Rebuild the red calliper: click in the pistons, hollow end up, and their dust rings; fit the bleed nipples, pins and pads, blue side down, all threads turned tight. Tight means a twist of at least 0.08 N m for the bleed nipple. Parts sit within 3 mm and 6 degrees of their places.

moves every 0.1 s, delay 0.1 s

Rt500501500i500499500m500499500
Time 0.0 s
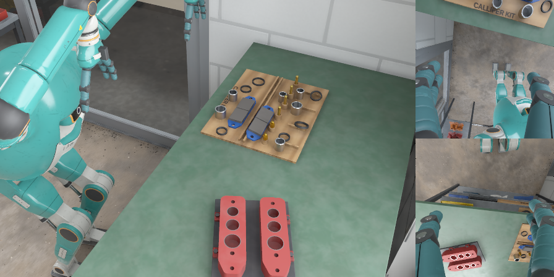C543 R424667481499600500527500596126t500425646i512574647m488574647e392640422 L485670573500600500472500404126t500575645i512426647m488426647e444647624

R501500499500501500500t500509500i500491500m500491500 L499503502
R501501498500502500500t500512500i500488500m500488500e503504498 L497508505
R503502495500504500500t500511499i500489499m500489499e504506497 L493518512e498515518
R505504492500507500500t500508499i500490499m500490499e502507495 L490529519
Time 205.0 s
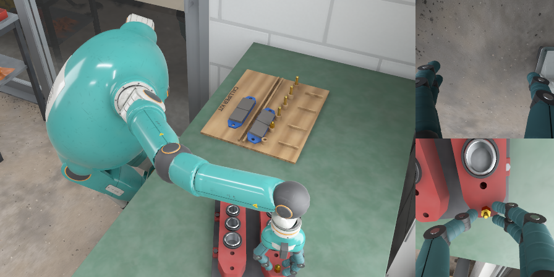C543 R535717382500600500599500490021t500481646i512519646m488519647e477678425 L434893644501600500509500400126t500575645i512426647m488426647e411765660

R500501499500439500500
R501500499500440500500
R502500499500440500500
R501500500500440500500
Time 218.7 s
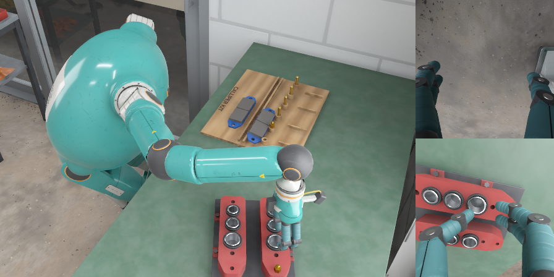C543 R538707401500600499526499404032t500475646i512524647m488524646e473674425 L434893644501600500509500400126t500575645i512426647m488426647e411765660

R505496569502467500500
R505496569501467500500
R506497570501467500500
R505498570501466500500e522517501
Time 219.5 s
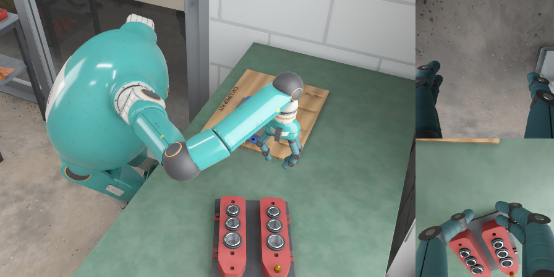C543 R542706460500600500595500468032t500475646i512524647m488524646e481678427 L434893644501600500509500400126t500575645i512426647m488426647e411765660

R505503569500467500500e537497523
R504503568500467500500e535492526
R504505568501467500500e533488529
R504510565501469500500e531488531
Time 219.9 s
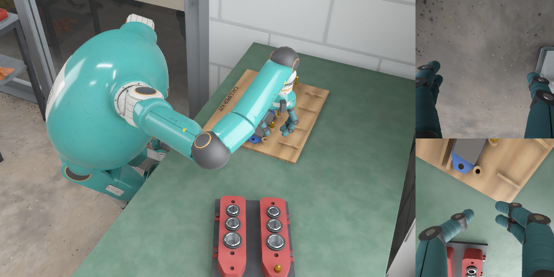C543 R545707489500600499598500517032t500475646i512524647m488524646e498679436 L434893644501600500509500400126t500575645i512426647m488426647e411765660

R504516560500471500500e531497532
R503518545500478500500e525505526
R502517529501486500500e516507517
R501511513501494500500
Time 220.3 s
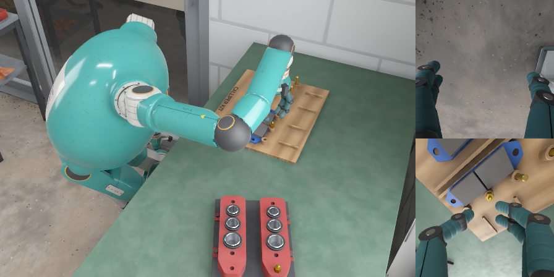C543 R546713510500600499586501551032t500475646i512524647m488524646e511677449 L434893644501600500509500400126t500575645i512426647m488426647e411765660

R500504504
hold
hold
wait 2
R501508499t500505500i500495500m500496500
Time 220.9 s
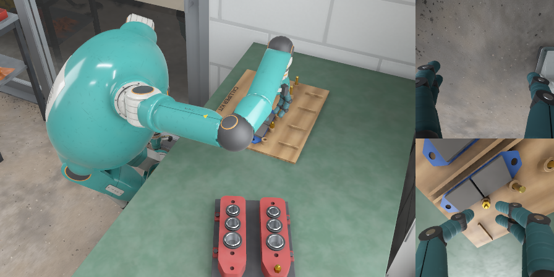C543 R546716514500600500583500555032t500475646i512524647m488524646e513678451 L434893644501600500509500400126t500575645i512426647m488426647e411765660

R501516498500499500500
R500519498t500505500i500495500m500496500
R500517499t500505500i500495500m500496500
R500512500500500499500t500505500i500495500m500496500
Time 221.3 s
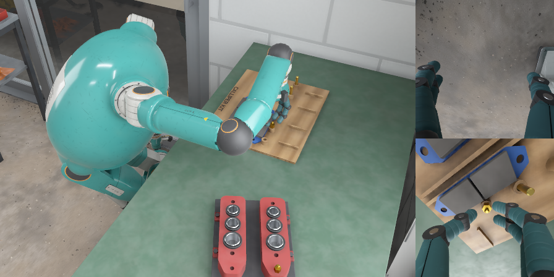C543 R547722513500600500583500556022t500480646i512519647m488520646e512680450 L434893644501600500509500400126t500575645i512426647m488426647e411765660

R500508500t500505500i500495500m500496500
Rt500505500i500495500m500496500
Rt500505500i500495500m500496500
Rt500505500i500495500m500496500
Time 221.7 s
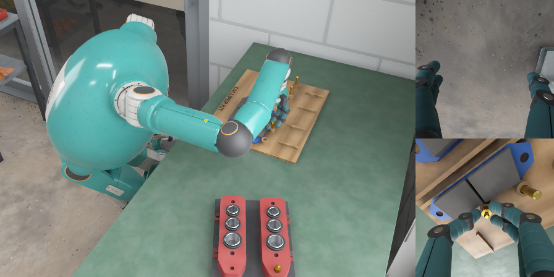C543 R547725513501600500583500556011t500486646i512513647m488515646e512682449 L434893644501600500509500400126t500575645i512426647m488426647e411765660

Rt500500499i500499500m500496501
Rt500499499m500496500
Rm500495500
Rm500494500
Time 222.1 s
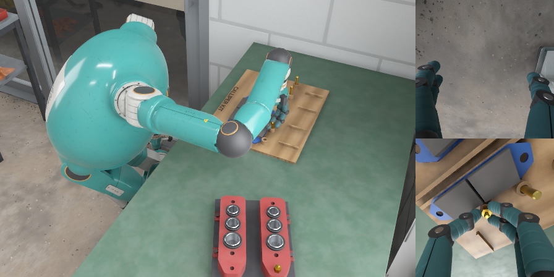C543 R547725513501600500583500556008t500486645i512512647m488511647e512682449 L434893644501600500509500400126t500575645i512426647m488426647e411765660

Rt500502499i500497499m500499499
Rt500506498i500494498m500497498
Rt500508497i500493497m500496497
R500499500m500495498
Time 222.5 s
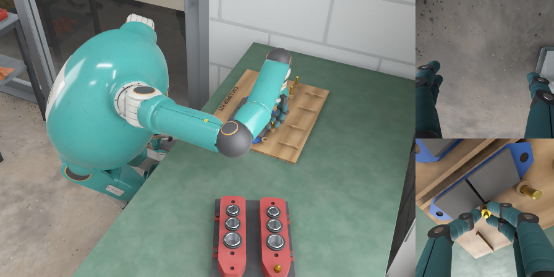C543 R547725513501600500583500556006t500487645i512511647m488509646e512682449 L434893644501600500509500400126t500575645i512426647m488426647e411765660

R500493500
R500485500i500493498
R500477499m500499500
R499473497500499500500
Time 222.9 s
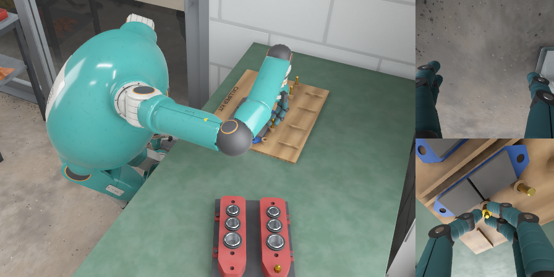C543 R547720513501600500583500556004t500488645i512511647m488507645e512681449 L434893644501600500509500400126t500575645i512426647m488426647e411765660

R496471486500495500500
R492471472500490500500e480482483
R488479455500484500500e467483471
R484489443500480500500t500506498i500492497m500498499e458491464
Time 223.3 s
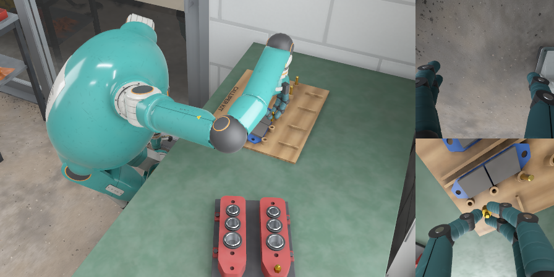C543 R544708505501600500577499564004t500488645i512511647m488507646e508675447 L434893644501600500509500400126t500575645i512426647m488426647e411765660

R483495437500477501500
R483496436499476501500t500507497i500491496m500497499
R482497436499477500500t500508497i500490496
R482497436499477500500t500509496m500496498
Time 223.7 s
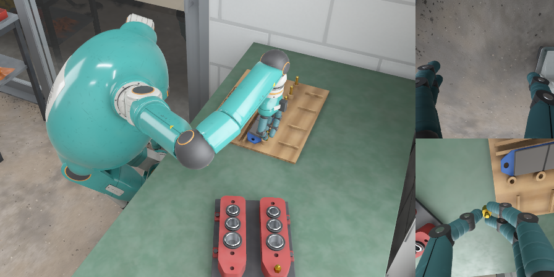C543 R538706481500600501555500584003t500488645i512511647m488507646e488673432 L434893644501600500509500400126t500575645i512426647m488426647e411765660

R482498436499476500500
R483498436499476500500t500509496i500489495
R483499436499476500500m500497499
R483501437499476501500
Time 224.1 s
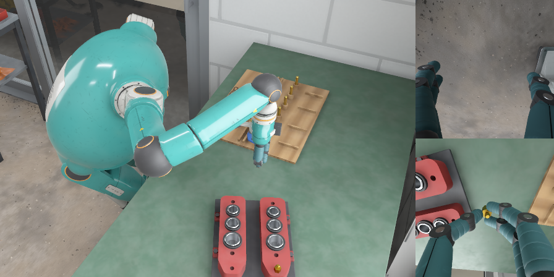C543 R529705450500600500519500598002t500489644i512511647m488506645e466671424 L434893644501600500509500400126t500575645i512426647m488426647e411765660

R482502437499476501500e468499497
R482502436499476500500
R482503436499476500500
R482504436499476500500
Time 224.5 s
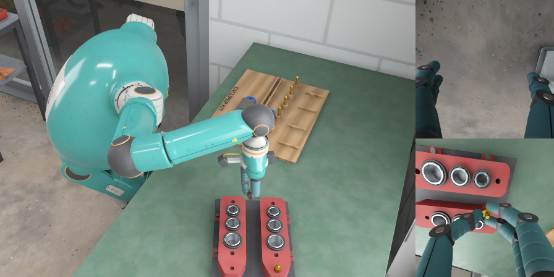C543 R521706423500600500485500599002t500489644i512510646m488507645e451670422 L434893644501600500509500400126t500575645i512426647m488426647e411765660

R483505437499476500500
R483505438499477500500
R484505442499478501500e503504499
R486507449499480501500e507505499
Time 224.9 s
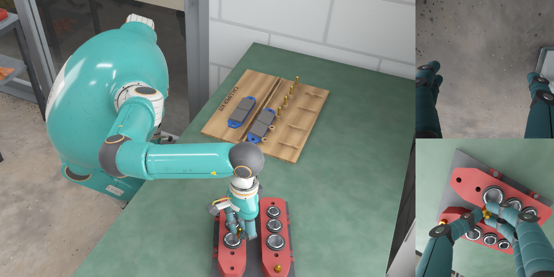C543 R513707396500600501453499588002t500489644i512510646m488507645e446669423 L434893644501600500509500400126t500575645i512426647m488426647e411765660

R492511465499486500500
R496513481499492500500
R499509493t500507497i500491496m500498499
R500504498499499500500t500506498i500492497m500499500
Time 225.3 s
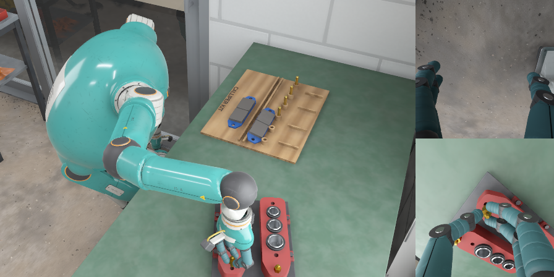C543 R509712383500600500438499578002t500489644i512510646m488507645e449671422 L434893644501600500509500400126t500575645i512426647m488426647e411765660

hold
Rm500499500
R501500501
R501501502500498500500
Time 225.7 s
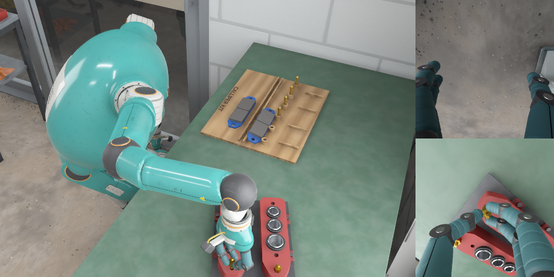C543 R509713383500600500438500578002t500489645i512510646m488507646e448671422 L434893644501600500509500400126t500575645i512426647m488426647e411765660

R500502503500495500500
R500502503500494499500
R500502503500494499500
R500502501500494500500
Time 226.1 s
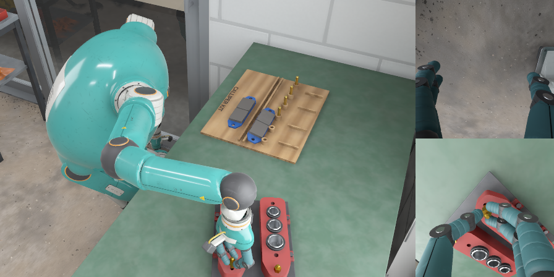C543 R510713384500600500433501574002t500489645i512510646m488507646e447671422 L434893644501600500509500400126t500575645i512426647m488426647e411765660

R500502500500493500500
R500504500500493500500
R499505500500494500500
R500505500
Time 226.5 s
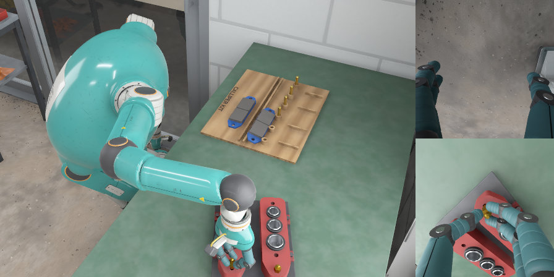C543 R509715384500600500426500567002t500489645i512510646m488507646e447671422 L434893644501600500509500400126t500575645i512426647m488426647e411765660

R500506500
R500506500
R500505500
R500503501
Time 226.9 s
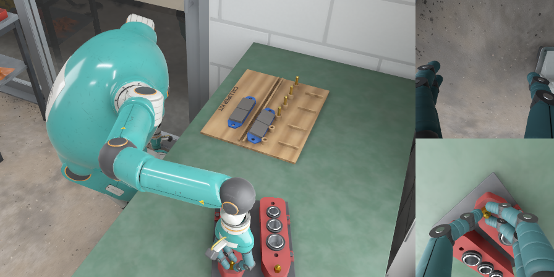C543 R509717384500600500425501566003t500488645i512509646m488507646e446671422 L434893644501600500509500400126t500575645i512426647m488426647e411765660

R500500500t500509496m500498499
R500500500t500510496i500492497m500497499
hold
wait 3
R500500501500504500500t500510495
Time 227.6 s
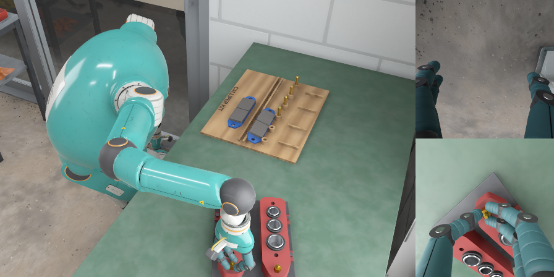C543 R509717384500600500425501566002t500488645i512509646m488507646e446671422 L434893644501600500509500400126t500575645i512426647m488426647e411765660

R500500500500523500500t500512495i500490496m500496499
R499500499501543500500t500512494
R499500499501554500500
R498500499500556500500t500512494m500496498
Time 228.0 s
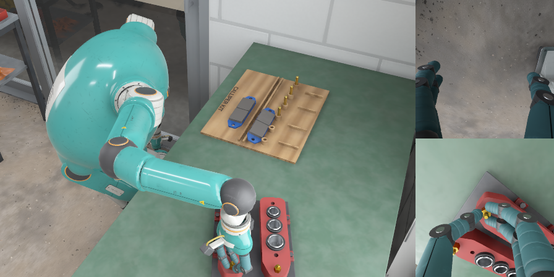C543 R509717384500600500450500586002t500489645i512509646m488507646e447671422 L434893644501600500509500400126t500575645i512426647m488426647e411765660

R498500500500557500500
R497500501500557500500
R497500501500556500500e498499500
R498500501500556500500
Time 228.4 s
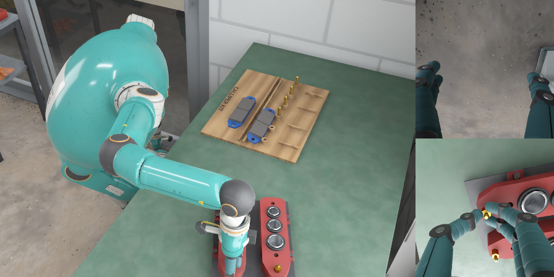C543 R509717384500600500530500595002t500489645i512509646m488507646e446669423 L434893644501600500509500400126t500575645i512426647m488426647e411765660

R498500502500556500500
R498500502500557500500
R498500502500557500500
R498500503500556500500
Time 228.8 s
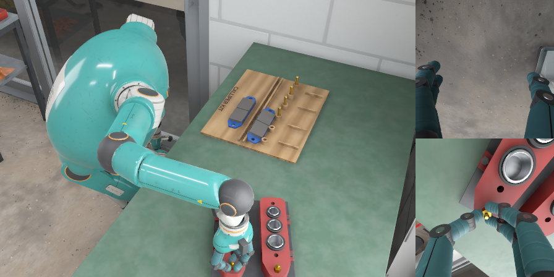C543 R508717384500600500591500542001t500489644i512509646m488507646e446668423 L434893644501600500509500400126t500575645i512426647m488426647e411765660

R499500503500556499500e497498501
R500500503501556499500t500511495m500494498
R500500503501556500500
R500500503500556500500
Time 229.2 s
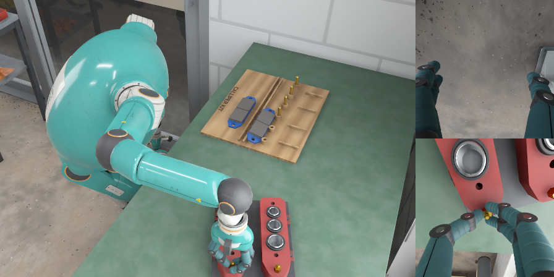C543 R508717385501600500592499461001t500490644i512509646m488508646e445666424 L434893644501600500509500400126t500575645i512426647m488426647e411765660

R501500502500557500500
R501501502500557500500
R501501502500556500500
R501500501500556500500e501498501
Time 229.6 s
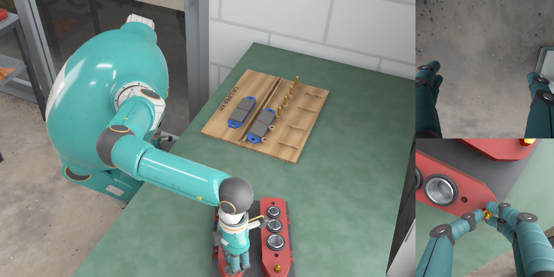C543 R508717385500600500543500410001t500490644i512509646m488508646e446664425 L434893644501600500509500400126t500575645i512426647m488426647e411765660

R501501500501556499500
R501501500501557499500
R501500500500557500500
R501501500500556500500
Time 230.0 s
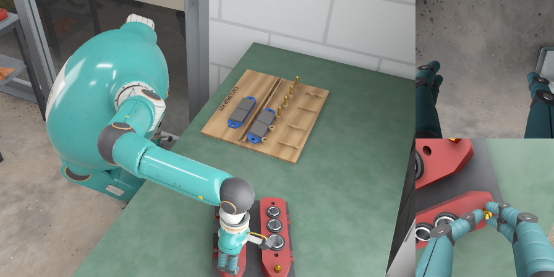C543 R509717385501600500453500412001t500490644i512509646m488508646e447662426 L434893644501600500509500400126t500575645i512426647m488426647e411765660

R501501499500556500500
R500501499500557500500
R500501499500557500500
R499501499500552499500
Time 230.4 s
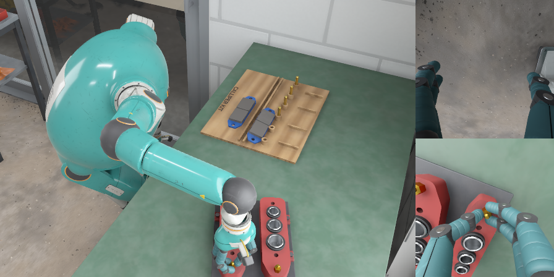C543 R510717385500600499403500476001t500490644i512509646m488507646e448660427 L434893644501600500509500400126t500575645i512426647m488426647e411765660

R499501499500533499500
R499501500501513500500
hold
hold
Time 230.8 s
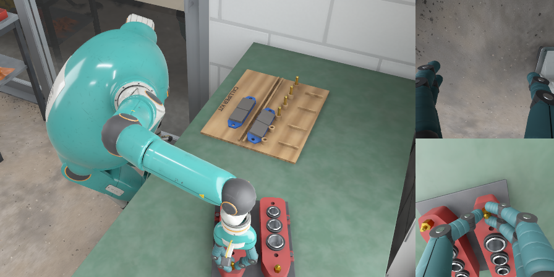C543 R510717384500600500404500526001t500489644i512509646m488507646e449658428 L434893644501600500509500400126t500575645i512426647m488426647e411765660

R500500500500500500500
hold
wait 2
R499500500500497500500t500510496i500492497m500495498
R499500500500495500500t500504498i500496498m500498499
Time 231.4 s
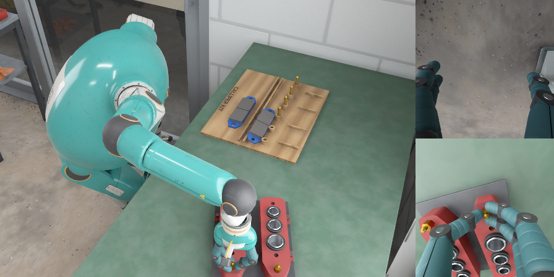C543 R510717384500600500404500526001t500489644i512509646m488507646e449659428 L434893644501600500509500400126t500575645i512426647m488426647e411765660

R499500500500495500500t500499500i500501500m500501500
R500500500499492500500t500498500i500502500m500502500
R499499501499474500500t500498500i500503500m500504500
R499499501500453500500t500497500i500504500m500505500
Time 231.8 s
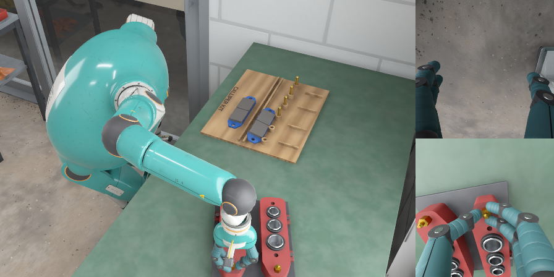C543 R510717384500600500401500514005t500487645i512511646m488508646e449659428 L434893644501600500509500400126t500575645i512426647m488426647e411765660

R499499501500443500500t500493500i500508500m500511500
R500499501500441500500t500493500m500511500
R499500501500441501500t500496500i500504500m500506500
R499500501500441501500t500500501
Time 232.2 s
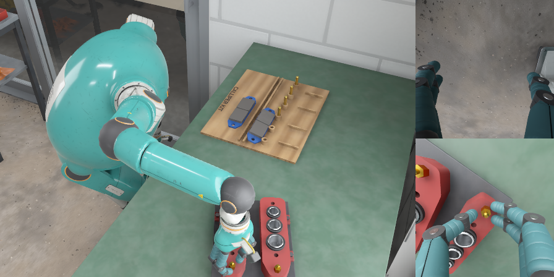C543 R509717385500600500423500436021t500480645i512518646m488518646e448660427 L434893644501600500509500400126t500575645i512426647m488426647e411765660

R500500501500441500500t500501500
R499500500500441500500t500501500
R499500500500440500500m500500501e497508496
R499500500500440500500
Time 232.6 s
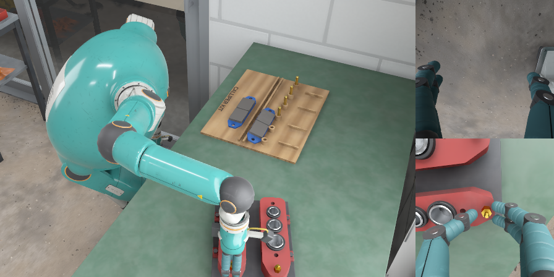C543 R509717385500600500499500400021t500480645i512518646m488519646e447662426 L434893644501600500509500400126t500575645i512426647m488426647e411765660

R499500500500441500500
R499500499500441501500
R499500499500441501500
R500500499500441500500
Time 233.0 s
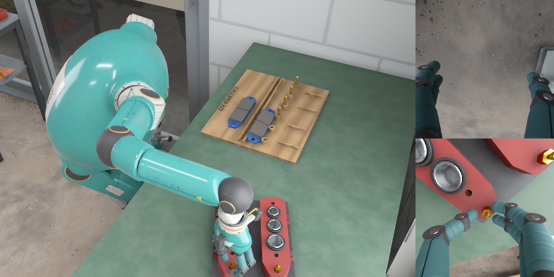C543 R508717385500600500577500436021t500480645i512518646m488519647e446665425 L434893644501600500509500400126t500575645i512426647m488426647e411765660

R500500499500440500500
R500500499500440500500
R500500499500441500500e500507497
R501500499500441500500
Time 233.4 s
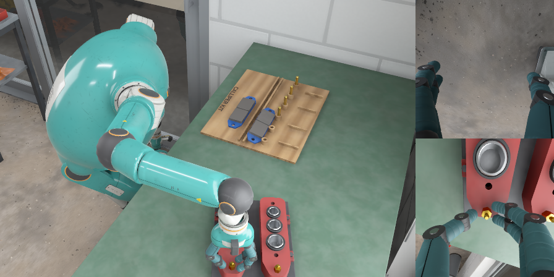C543 R508717384500600500598500518021t500480645i512518646m488519647e446666424 L434893644501600500509500400126t500575645i512426647m488426647e411765660

R501500499500441500500
R501500499499441501500
R501500499499440500500
R501500500500440500500
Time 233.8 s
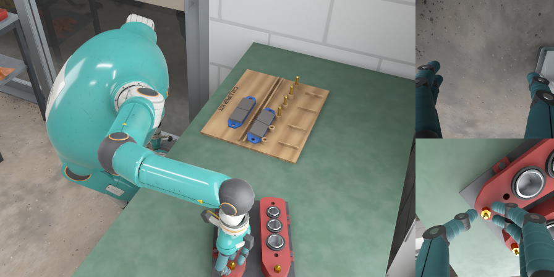C543 R509717384500600500550500587021t500480645i512518646m488519647e446668423 L434893644501600500509500400126t500575645i512426647m488426647e411765660

R501501500500441500500
R502501499500445500500e502506498
R501501499500465500500
R500500500500487500500
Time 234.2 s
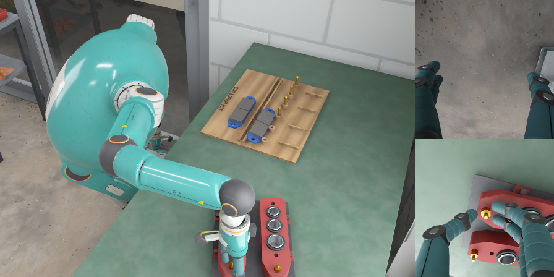C543 R509717384500600500471500596021t500480645i512518646m488519647e447670423 L434893644501600500509500400126t500575645i512426647m488426647e411765660

hold
hold
R501500499499507501500t500504500i500497500m500495499
R501500499499512501500t500505500i500496500
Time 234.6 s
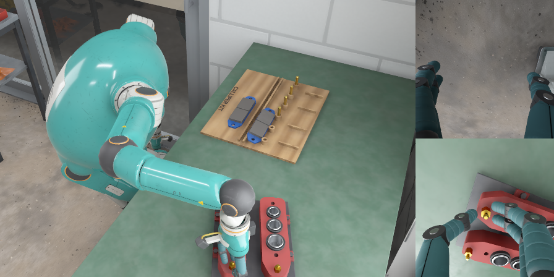C543 R509717384500600500467500595021t500481645i512518646m488519647e447670422 L434893644501600500509500400126t500575645i512426647m488426647e411765660

R501500499500510500500t500505500m500495500
Rt500505500i500496500m500496500
R500500500500502500500t500505500i500496500m500496500
R500500500500502500500t500505500i500496500m500495500
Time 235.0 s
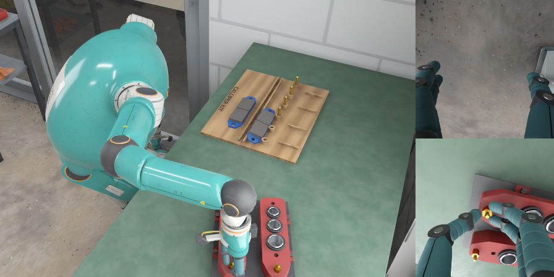C543 R509717383500600500479500598009t500487645i512514646m488513646e447670423 L434893644501600500509500400126t500575645i512426647m488426647e411765660

R500500500500502500500t500505500i500495500m500495500
R500500500500506500500t500499500i500495500m500495500
R499500500500525500500i500494500m500501500
R498500500500546500500i500493499m500501499
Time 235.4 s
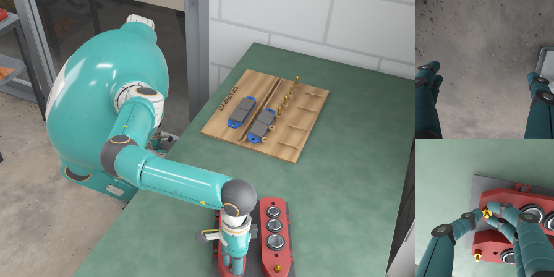C543 R509717384499600500488500599005t500488646i512512647m488509647e447670423 L434893644501600500509500400126t500575645i512426647m488426647e411765660

R499500500500556500500t500502499i500498499m500498499
R499501500500558500500t500508497i500496498m500493498
R499501500500558499500t500513495i500493496m500489496e498499500
R499500500500558499500t500515493i500489495m500488495
